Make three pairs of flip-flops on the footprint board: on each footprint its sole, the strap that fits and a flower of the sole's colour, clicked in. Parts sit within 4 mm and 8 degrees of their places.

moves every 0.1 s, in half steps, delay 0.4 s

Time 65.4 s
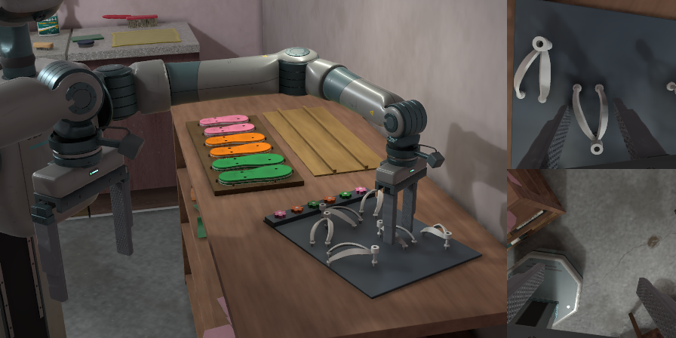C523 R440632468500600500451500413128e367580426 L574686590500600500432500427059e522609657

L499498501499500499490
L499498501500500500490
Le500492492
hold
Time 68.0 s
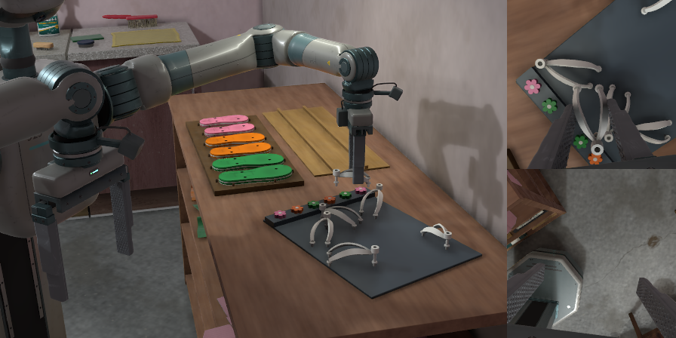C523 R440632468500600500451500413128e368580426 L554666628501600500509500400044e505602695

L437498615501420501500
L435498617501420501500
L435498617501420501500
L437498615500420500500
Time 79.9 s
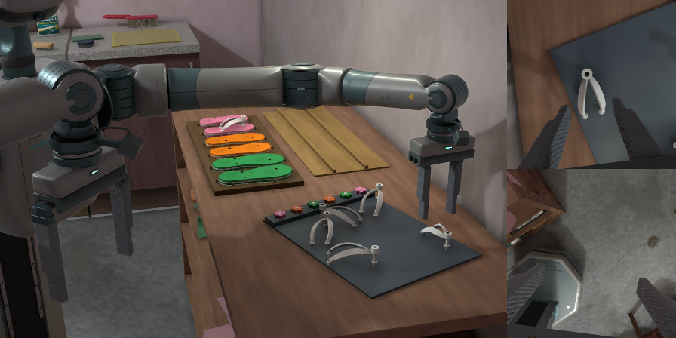C523 R440632467500600500451500413128e367580426 L595674593500600500405500467058e525614642

L497536503
L497522500
hold
hold
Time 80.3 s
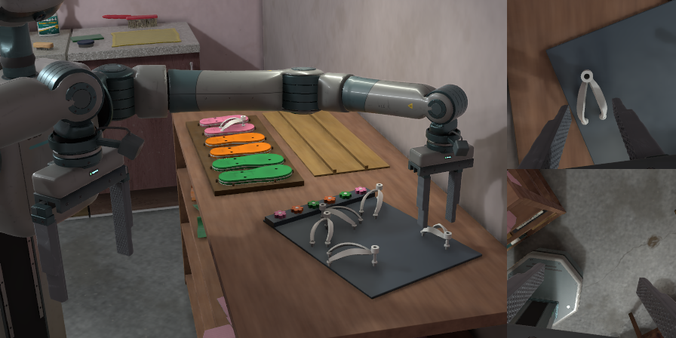C523 R440632467500600500451500413128e367580426 L595681593500600500405500467058e524617642

L497498503500500500460
L497496503500500500460
L497496503500500500460
L499496501500500500490
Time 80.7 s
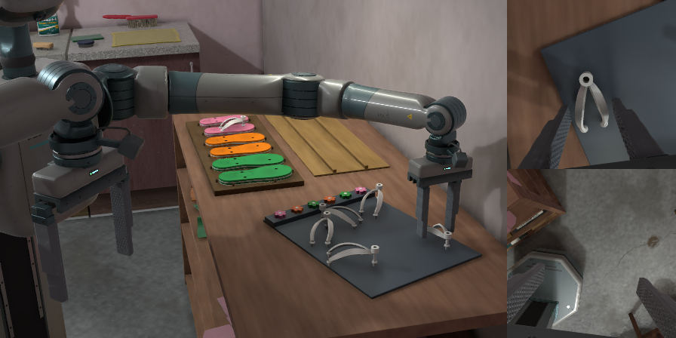C523 R440632468500600500451500413128e367580426 L595686593500600500405500467058e524620642

L499498501500500500490
L497498500500500500490
hold
hold
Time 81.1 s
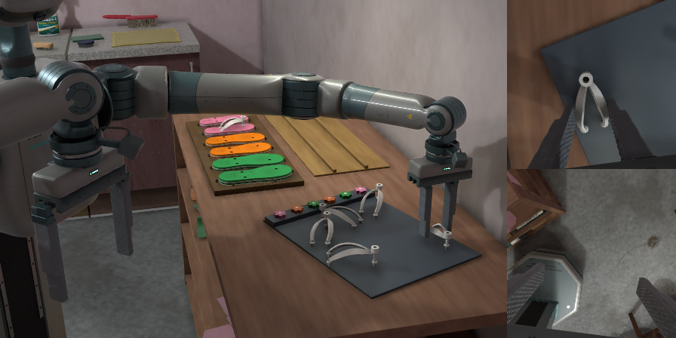C523 R440632467500600500451500413128e367580426 L595686593500600500405500467044e524620642

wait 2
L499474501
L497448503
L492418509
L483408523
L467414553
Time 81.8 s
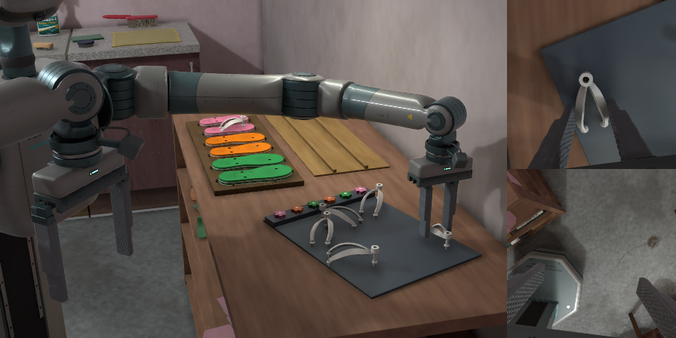C523 R440632467500600500451500413128e367580426 L595686593500600500405500467044e524620642

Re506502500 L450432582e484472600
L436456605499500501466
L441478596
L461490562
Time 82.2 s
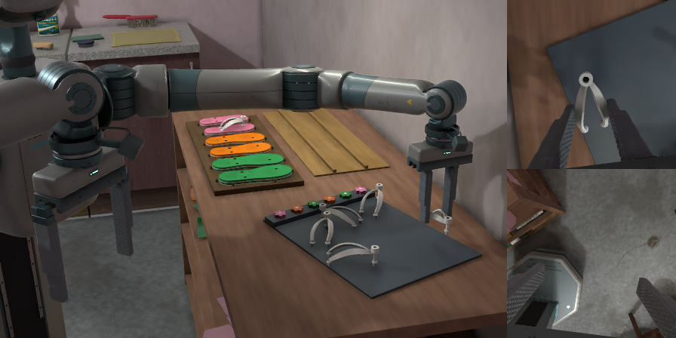C523 R440632467500600500451500413128e367580426 L594675594501600500405501467044e524615644

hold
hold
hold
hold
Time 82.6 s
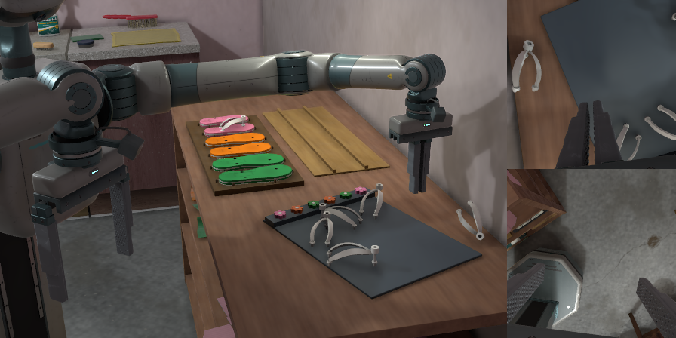C523 R440632468500600500451500413128e367580426 L585666609501600500405501467000e520611664

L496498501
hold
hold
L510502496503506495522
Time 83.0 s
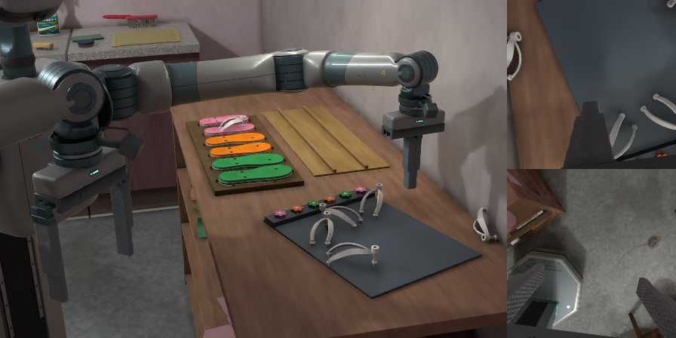C523 R441632467500600500451500413128e368580426 L583666612500600500405500467000e519611667

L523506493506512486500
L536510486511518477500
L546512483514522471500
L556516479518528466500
